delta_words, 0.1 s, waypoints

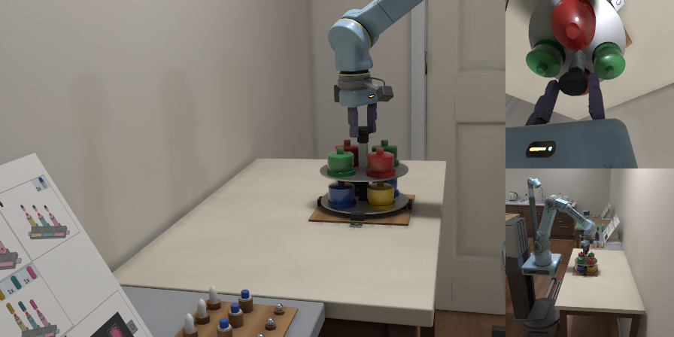R 197 253 1299, 0 100 0, -74 0 -67, 47. Base. Camera 1287, -1 24 97, 100 6 0

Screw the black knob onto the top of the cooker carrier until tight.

R right 12 up 1 near 7 ccw 36 B500501500
